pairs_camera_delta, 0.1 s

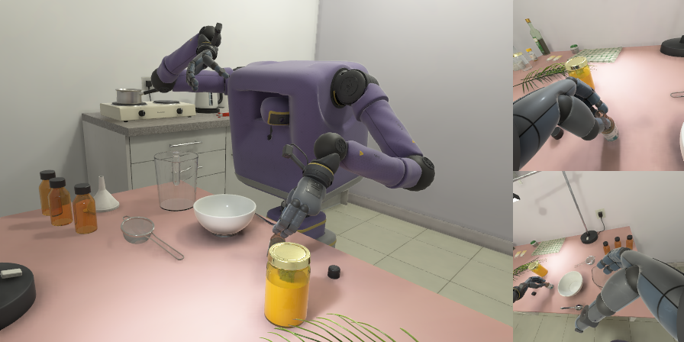R -134 -265 1040, 53 78 -34, -83 38 -42, 83, tips 17 -11 104, 26 92 107, 7 92 107. L 52 115 728, -50 83 26, 6 -26 96, 7, tips 18 -26 105, 26 -49 106, 7 -49 106. Camera 385, 4 -96 -28

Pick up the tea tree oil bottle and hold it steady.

R: position x=+3 y=+5 z=-4 rotation rx=-1.0 ry=+0.0 rz=-0.1 grip=-13 thumb thumb_x=+0 thumb_y=+11 thumb_z=+1 index index_x=+0 index_y=-12 index_z=+0 middle middle_x=+0 middle_y=-12 middle_z=+0 | L: position x=+0 y=-9 z=-3 rotation rx=+0.0 ry=+0.5 rz=+0.1 grip=-7 thumb thumb_x=+1 thumb_y=-25 thumb_z=-10 index index_x=+0 index_y=+17 index_z=-9 middle middle_x=+0 middle_y=+10 middle_z=-4
